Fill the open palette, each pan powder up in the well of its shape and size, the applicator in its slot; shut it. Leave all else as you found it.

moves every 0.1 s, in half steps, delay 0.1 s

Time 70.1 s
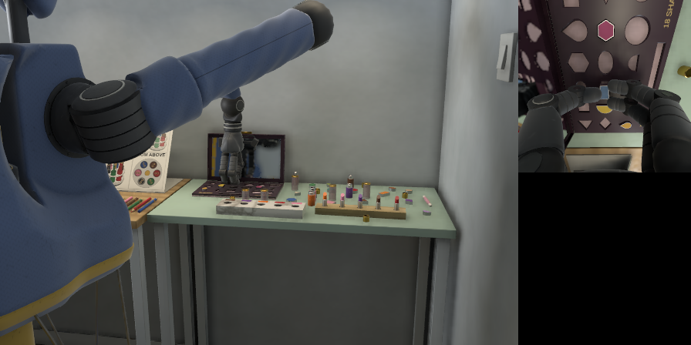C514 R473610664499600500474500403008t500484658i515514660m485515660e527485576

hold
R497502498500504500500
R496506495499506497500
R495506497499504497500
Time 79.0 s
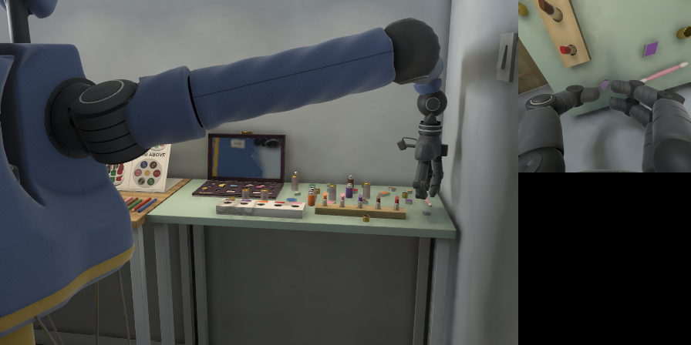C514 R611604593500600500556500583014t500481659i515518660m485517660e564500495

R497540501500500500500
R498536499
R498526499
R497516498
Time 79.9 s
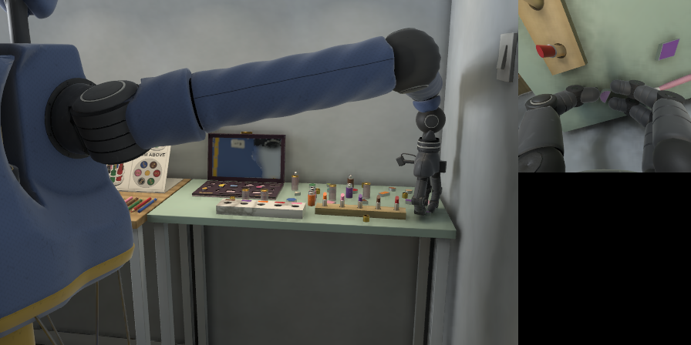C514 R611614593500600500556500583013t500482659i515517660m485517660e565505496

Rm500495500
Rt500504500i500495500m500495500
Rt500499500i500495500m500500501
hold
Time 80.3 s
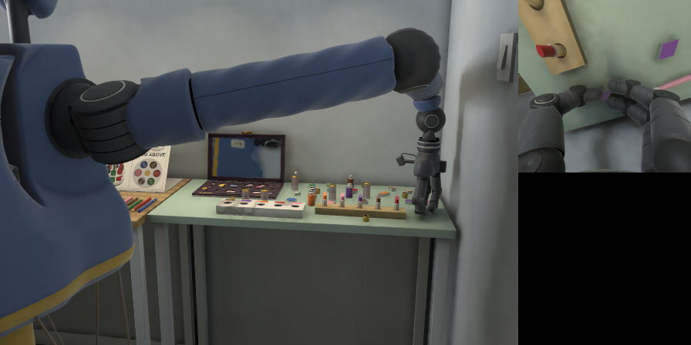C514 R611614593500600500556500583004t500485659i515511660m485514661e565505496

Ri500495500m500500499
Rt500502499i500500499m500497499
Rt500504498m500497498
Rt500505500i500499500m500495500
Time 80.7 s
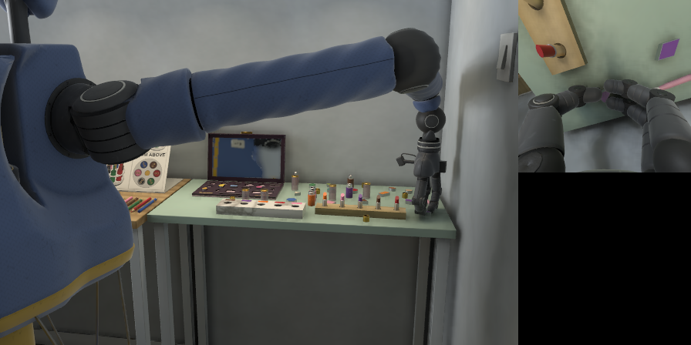C514 R611614593500600500556500583003t500485659i515509659m485513660e565505496

Rt500501499m500498499
Rt500502498i500497500m500497498
hold
Rt500503499i500498500m500496498
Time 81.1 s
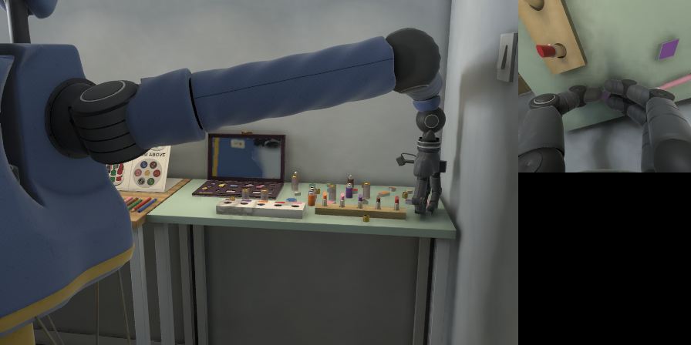C514 R611614593500600500556500583002t500485658i515507659m485514661e565505496

R497494501500498500500
R496494502
R497494505500492500500
R496496507500484500500
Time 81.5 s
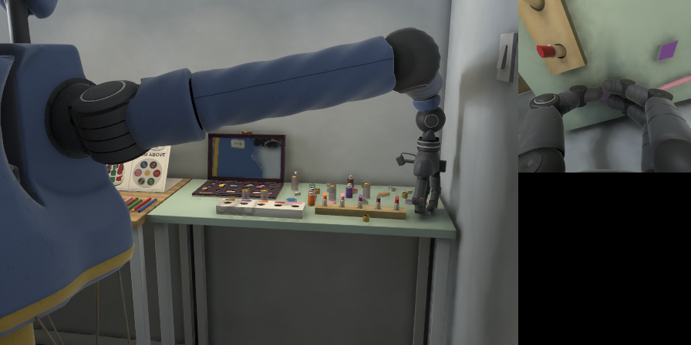C514 R611614594500600500553500585001t500486659i515505660m485514661e565505497

R495496509500472500500
R495496509500466500500e497492517
R495496504500470500500
R496496502501478498500
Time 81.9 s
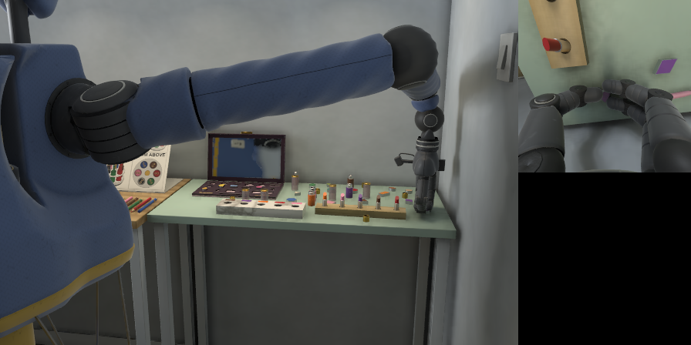C514 R611613595499600500534500594001t500486659i515505660m485514661e564503499

R497498501501488498500
hold
hold
Rt500502499m500497498
Rt500501500m500499500
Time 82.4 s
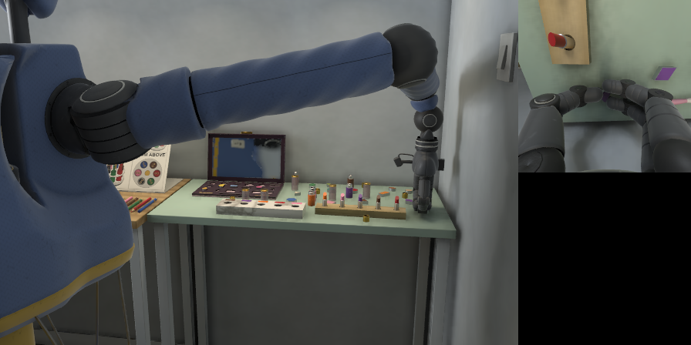C514 R611614596500600500528500596001t500486659i515505660m485514661e564503498

Rt500499500i500501500m500501500
Rt500498500i500503500m500502500
Rt500496500i500504500m500504500
Rt500494500i500512500m500506500
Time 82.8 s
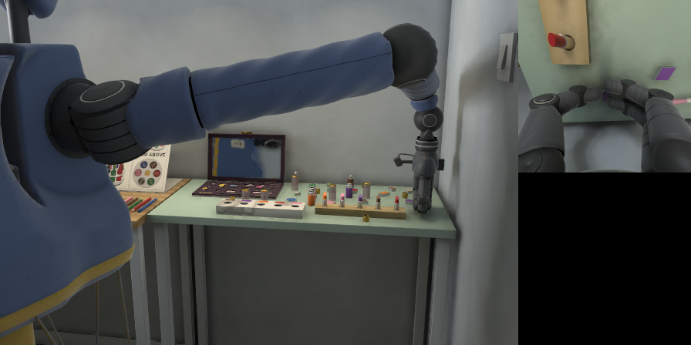C514 R611614596500600500529500596005t500484659i515507660m485516661e564503498

Rm500503499
Rt500498499
hold
hold
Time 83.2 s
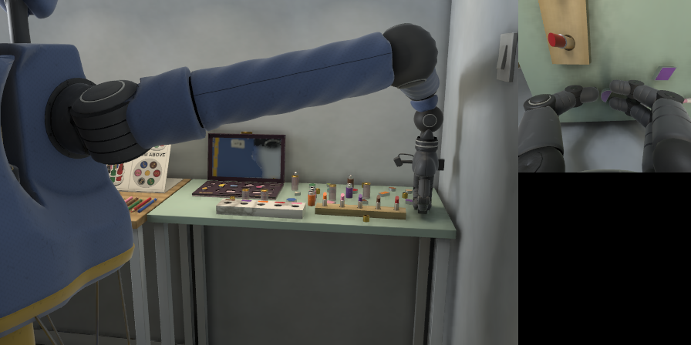C514 R611614596500600500529500596015t500480658i515518660m485518660e564503498

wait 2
R497480498500502500500
R498464499500506500500
R500450500500518500500m500499500
R502444501500530500500
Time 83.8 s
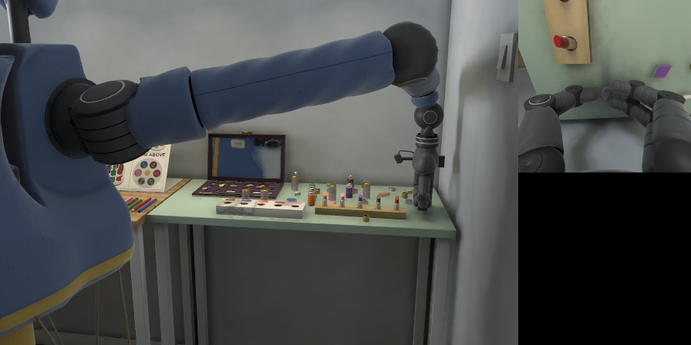C514 R611609595500600500532500595015t500480658i515518660m485518660e564501498

R503460499497538501500
R503482499497542501500e499498518
R502494501500534500500
R502494501500522500500
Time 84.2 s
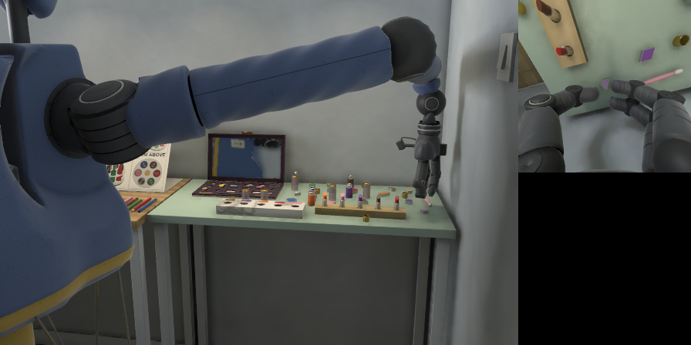C514 R612603595500600500558500582015t500480658i515518660m485518660e563499499

hold
hold
hold
R497514498
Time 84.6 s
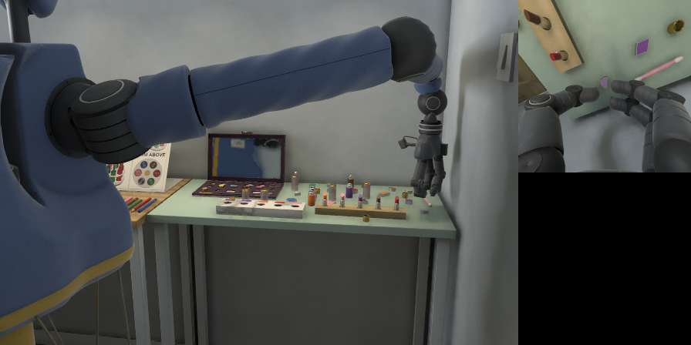C514 R612602596500600500563501578015t500480658i515518660m485518660e563499499

R497532498501502498500
R498542499
R498538499500500500500
R497526498
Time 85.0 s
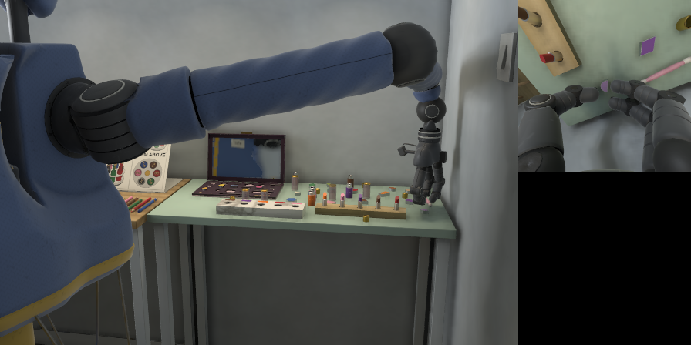C514 R612610595500600500564500577015t500480658i515518660m485518660e564504499

R497514501
hold
R497500498
hold
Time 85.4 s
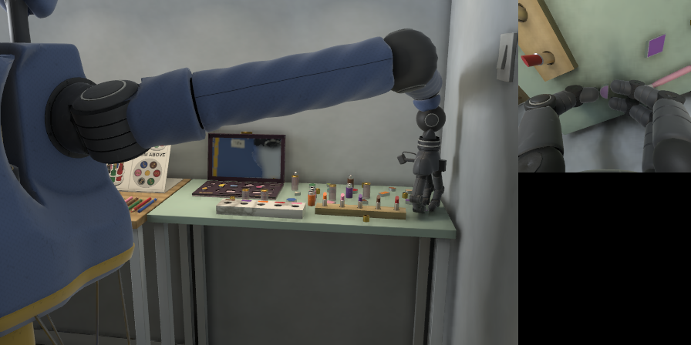C514 R612614596500600500563500577015t500480658i515518660m485518660e564505499

R498496499
Rt500504500i500496500m500496500
Rt500505500m500495500
Ri500496500m500495500
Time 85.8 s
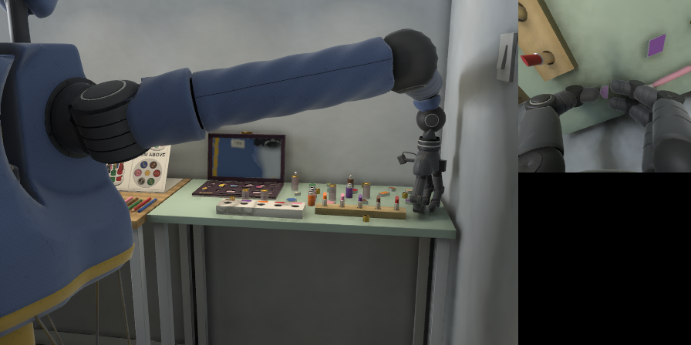C514 R612614595500600500563500577010t500483658i515516660m485515660e564505499

Rt500504500i500496500m500495500
Rt500500501i500496500m500498500
Rt500499500i500499500m500499499
Rt500501498i500499499m500498498
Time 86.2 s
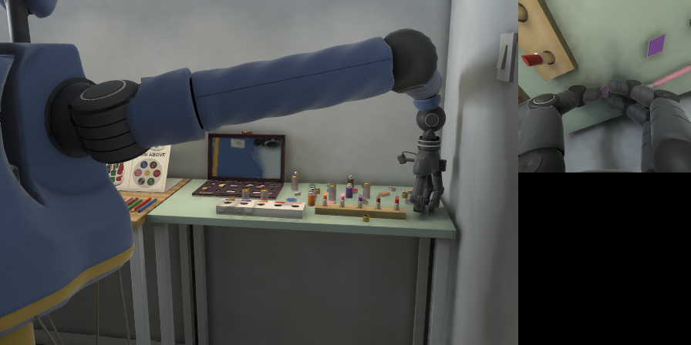C514 R612613595500600500563500577006t500484659i515513660m485513661e564505499

Rt500504497i500498498m500497498
hold
Rt500505498i500497499m500496499
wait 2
R496484500
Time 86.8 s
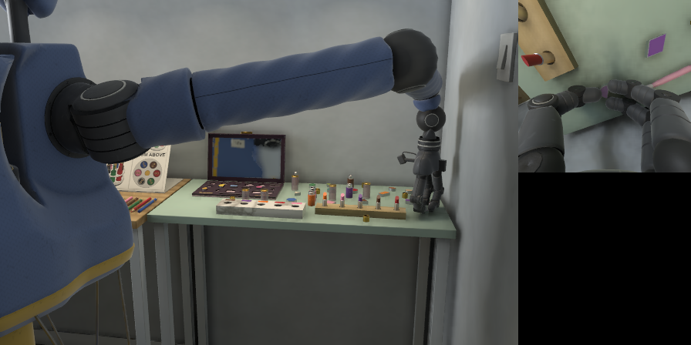C514 R612614595500600500563500577006t500484659i515513660m485513660e564505499

R495468501500498500500t500504498e497490505
R488446504500492500500m500497498e493476503
R479430508500486500500t500503498i500498499e491466506
R467434513500476500500e488454512
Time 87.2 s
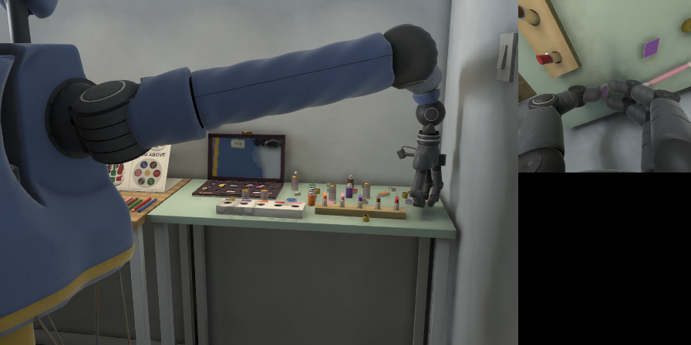C514 R611606596500600500560500580006t500484659i515513660m485513661e563499498

R458454515500470500500e488458512
R455474517500466500500
R455492517498464499500
R453496520500462500500
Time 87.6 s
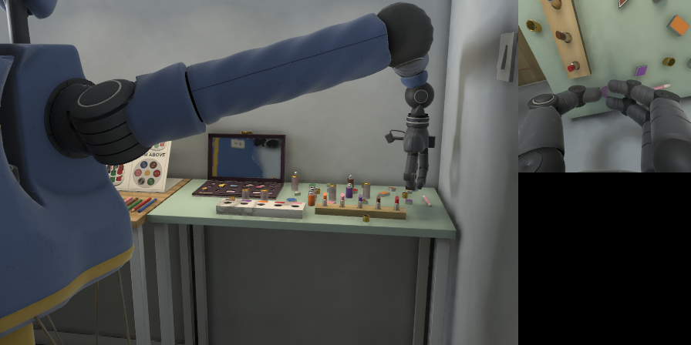C514 R602598599500600500540500592006t500484659i515514660m485513660e561492499

R453496520500462500500
R451496519500462500500
R451496519500464500500e497490517
R451498519499464502500e496490519
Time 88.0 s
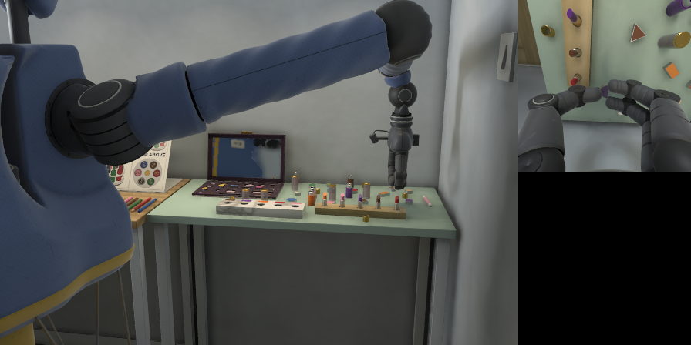C514 R592598604501600500512500599006t500484659i515514660m485513660e561490501

R451496519499464502500e497496517
R451496519500464500500e496496514
R454496519502464501500e496492514
R454496519502464501500
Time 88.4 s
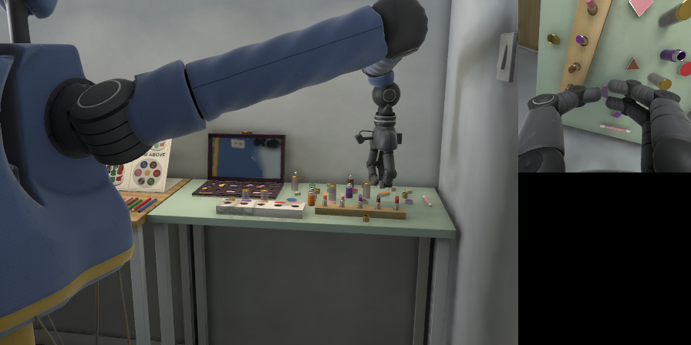C514 R582598608501600500484501599006t500484659i515514660m485513660e560488504

R451496519500464500500
R451496519500462500500
R454496519500462500500
R454496519500464500500
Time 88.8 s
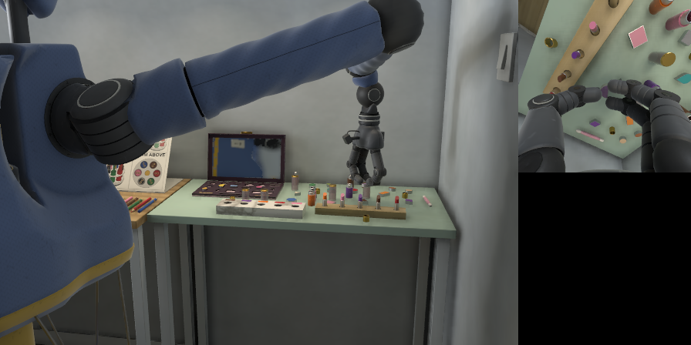C514 R572598612500600500457500590006t500484659i515514660m485513660e559486507

R451498519500464500500e494490522
R451498519499464502500e493490524
R452496518499464502500e494492522
R454496519502464501500e494494522
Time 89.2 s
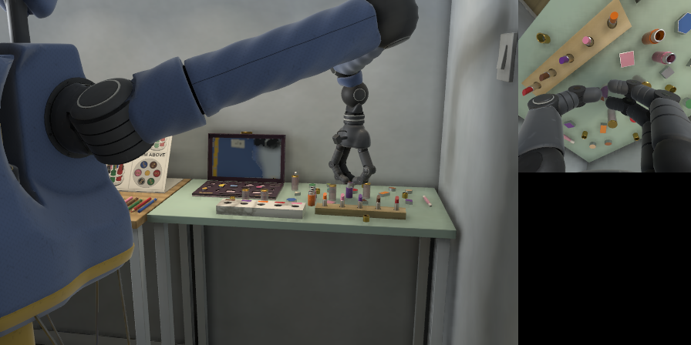C514 R561598617500600499434501575006t500484659i515514660m485513660e557483512

R453496520502464501500
R451498519500464500500
R451496519500464500500e497506524
R451496519500462500500e498508522
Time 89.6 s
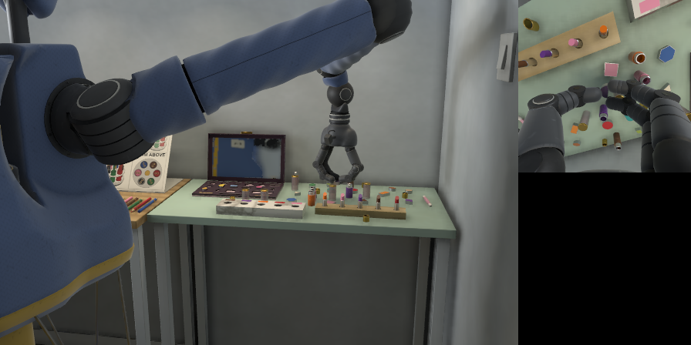C514 R551598621500600500416501554006t500484659i515514660m485513660e555481516

R455498517500464500500e495500523
R454496519500464500500
R451496519500462500500
R451496519502464501500
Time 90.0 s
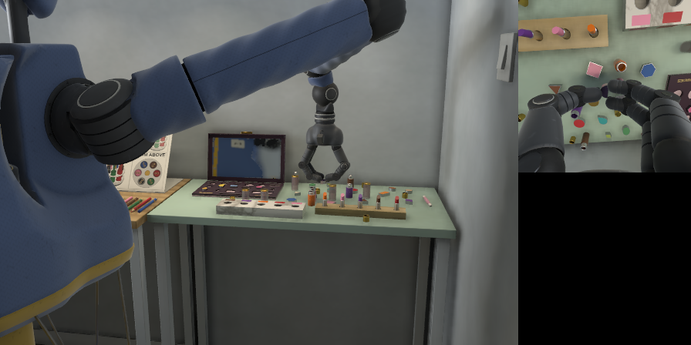C514 R541598625501600499404501527006t500484659i515514660m485513660e553480522

R453496520502464501500
R454498519500464500500
R452498518500464500500e485488533
R452496518500464500500
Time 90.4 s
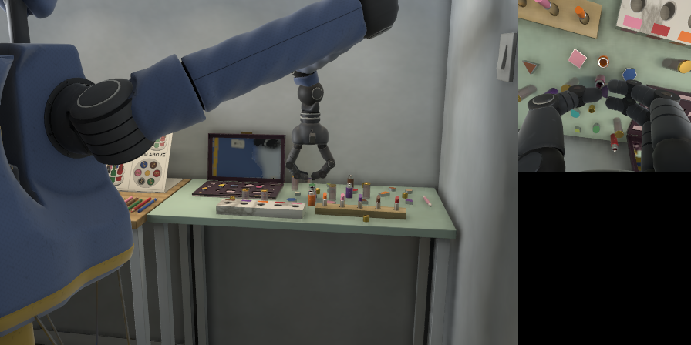C514 R531598630500600500400500500006t500484659i515514660m485513660e550477528

R451494519500462500500
R451498519500462500500
R454498519500464500500
R454496519500464500500
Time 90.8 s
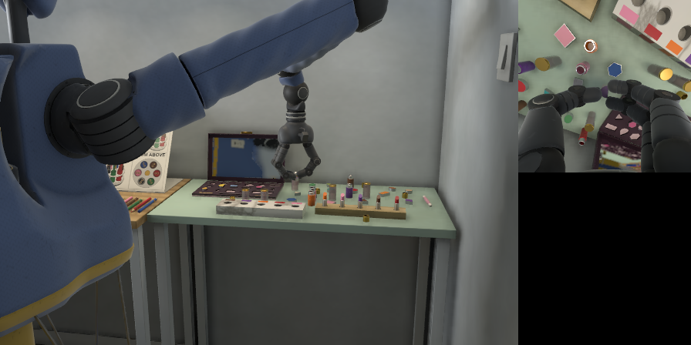C514 R521598634501600500404501471006t500484659i515514660m485513660e547475535

R451496519502464501500e483490532
R452498518502464501500
R452496518500464500500
R454498519500464500500
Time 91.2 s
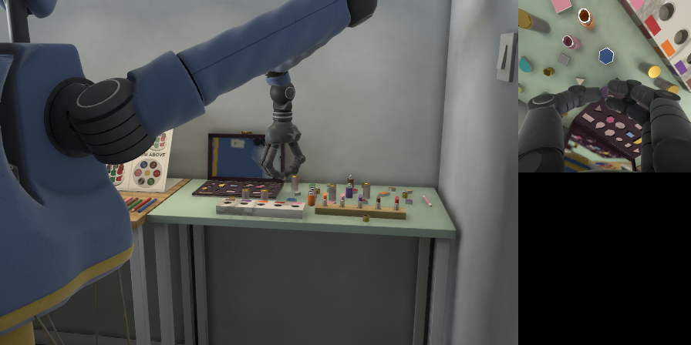C514 R511598638500600500416500446006t500484659i515514660m485513660e543472541

R453498520500462500500
R453496520500462500500
R453496520500464500500e475488534
R453496520500464500500
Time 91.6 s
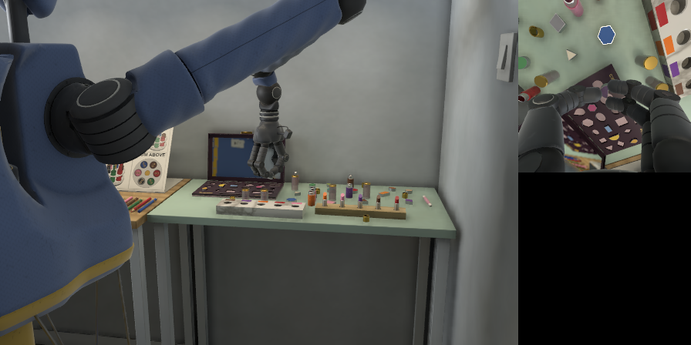C514 R501598642501600500435500424006t500484659i515514660m485513660e538469549

R451496519500464500500
R452496518502464501500
R452500518502464501500
R454508519500464500500
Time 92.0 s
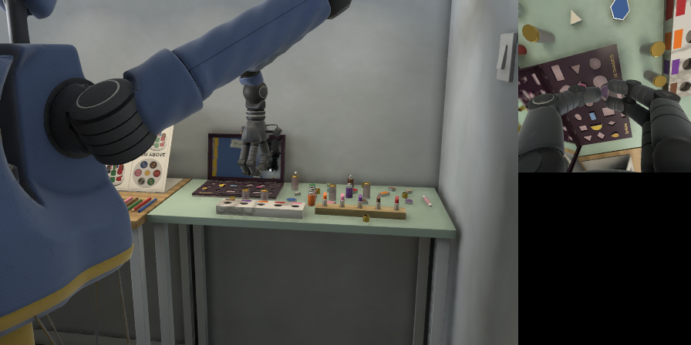C514 R490598647500600500458500409006t500484659i515514660m485513660e532467555

R456520518500466500500
R465536516500472500500e483514539
R473546510500478500500e487520537
R482536506500488500500
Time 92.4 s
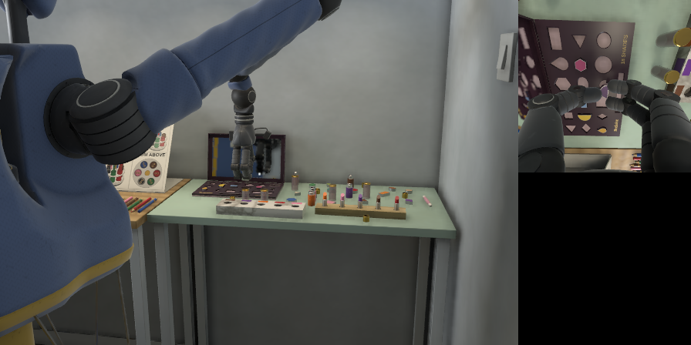C514 R482604650501600499481500402006t500484659i515513660m485513660e528469564

R492522502500496500500
R497508501
hold
R498498499
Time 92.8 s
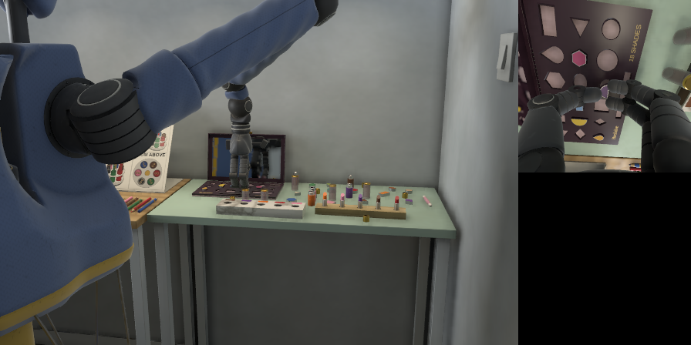C514 R481609651501600499484499401006t500484659i515514660m485513660e528471566

hold
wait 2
R498504499
R498510499
R498510499
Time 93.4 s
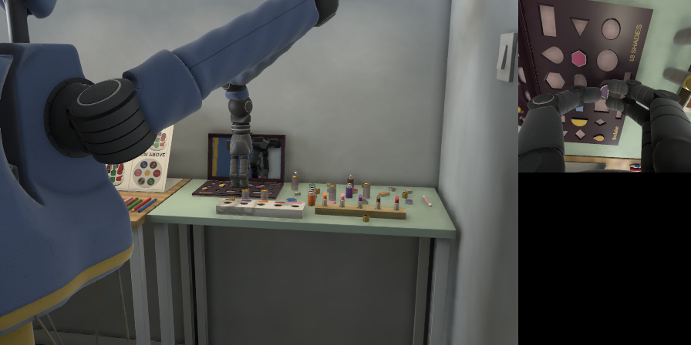C514 R481610651500600499484499401006t500484659i515514660m485513660e528472566

R498508499
R498506499
R497506501
R497504501
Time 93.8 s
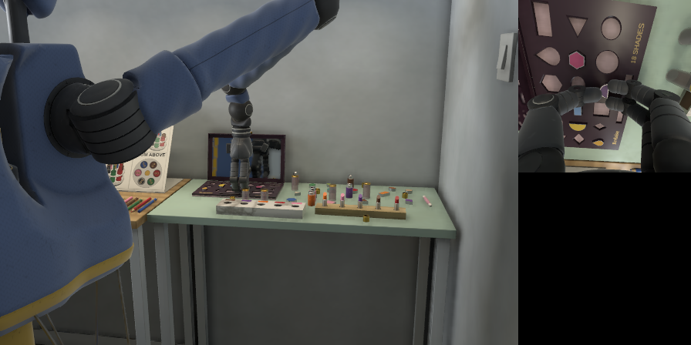C514 R481612651500600499484500401006t500484658i515514660m485513660e528473567

hold
hold
R498498499
hold
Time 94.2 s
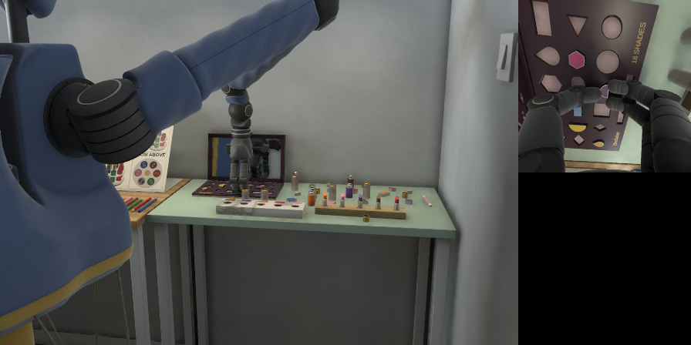C514 R481613651501600499484500401006t500484658i515514660m485513660e528473567

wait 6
Rt500502499i500498499m500498499
Rt500501500i500499500m500499500
Rt500499500i500501500m500501500
Rt500497500i500503500m500503500
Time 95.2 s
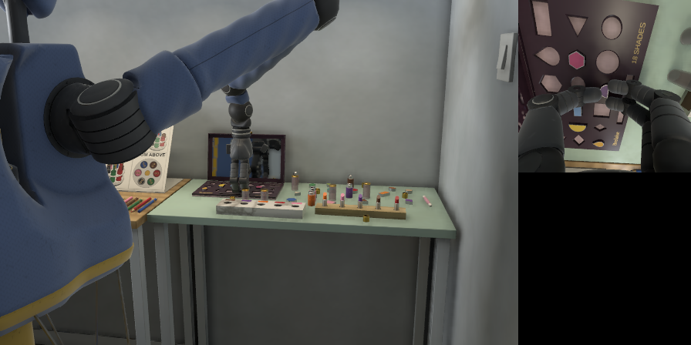C514 R481613651501600499484500401007t500484658i515514660m485513660e528473567

Rt500496500i500504500m500504500
Rm500504500
Rt500499500m500504500
Rm500504500
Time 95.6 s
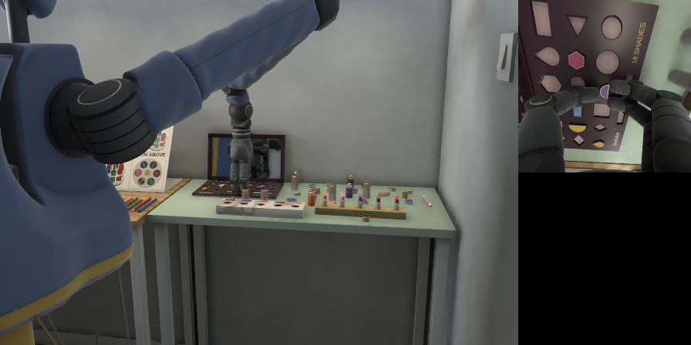C514 R481613651500600499484499401014t500480658i515517660m485516660e528473567

Rm500502500
hold
hold
R498482499
